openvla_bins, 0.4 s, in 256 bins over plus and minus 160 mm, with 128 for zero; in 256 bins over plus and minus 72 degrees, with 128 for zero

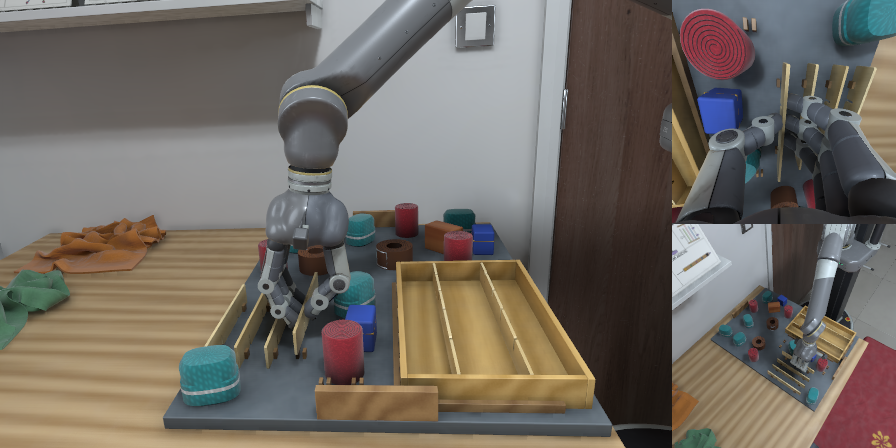R -48 117 748, -7 94 33, -99 -9 7, 0, tips 0 -12 175, 30 9 177, 0 9 178, -30 8 178. Camera 423, -6 -95 -31

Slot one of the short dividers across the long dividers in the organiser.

158 81 122 129 151 136 0 128 128 128 128 128 128 128 128 128 128 128 128
